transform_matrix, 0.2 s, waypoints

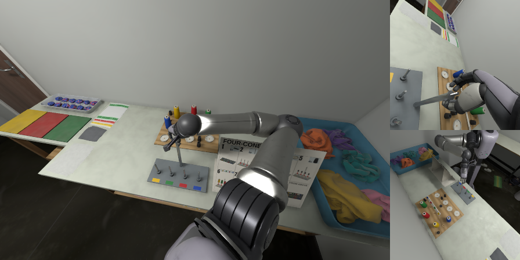R 404 -242 253, -1 0 -100, 98 -18 -1, 28, tips 13 19 104, 20 60 105, 5 60 105, -8 34 55. Base. Head -45 49. Camera 104 -59 716, 46 -47 -75, -71 -70 0
matrix: 0.178 0.984 -0.011 0.404 0.984 -0.178 0.005 -0.242 0.003 -0.012 -1.000 0.253; gripper: 0.028; thumb: 0.013 0.019 0.104; index: 0.020 0.060 0.105; middle: 0.005 0.060 0.105; ring: -0.008 0.034 0.055
base: 0.000 0.000 0.000
head: -0.791 0.849

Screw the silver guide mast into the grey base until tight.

matrix: -0.199 0.980 -0.003 0.404 0.980 0.199 -0.001 -0.245 0.000 -0.003 -1.000 0.252; thumb: 0.013 0.020 0.104; middle: 0.005 0.059 0.105
